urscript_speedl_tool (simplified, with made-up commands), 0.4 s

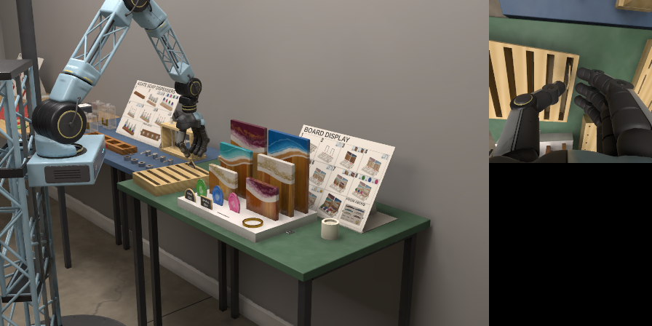R -222 707 2496, 1 99 10, 76 -8 64, 17, tips 0 -21 176, 30 19 178, 0 19 178, -30 19 178. Base. Camera 812, 0 29 96, 100 0 0

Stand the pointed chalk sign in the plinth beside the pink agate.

speedl(in_tool([0.001, -0.001, 0.005, -0.15, -0.16, 0.21]), a=5)
rq_move(226)
set_thumb([0.000, 0.000, 0.000])
set_index([0.000, 0.000, 0.000])
set_middle([0.000, 0.000, 0.000])
set_ring([0.000, 0.000, 0.000])
set_base([0.000, 0.000, 0.000])
